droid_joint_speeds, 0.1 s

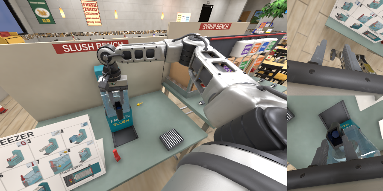R joints 105 42 -101 99 -78 87 -95, 453 -178 282, -1 1 -100, 50 87 0, 32. L joints 106 104 -76 128 -77 96 27, 301 394 367, 33 -10 -94, 0 -99 10, 38. Torso joints 448. Base. Head -39 37. Camera 105 -55 576, 62 -50 -60, -63 -78 0

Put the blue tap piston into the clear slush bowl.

[0.00, 0.02, 0.00, -0.01, 0.00, 0.00, -0.03, 0.70, 0.00, -0.01, 0.01, 0.00, 0.00, 0.01, 0.02, 0.65, 0.000, 0.000, 0.000, 0.00, 0.00, 0.00]
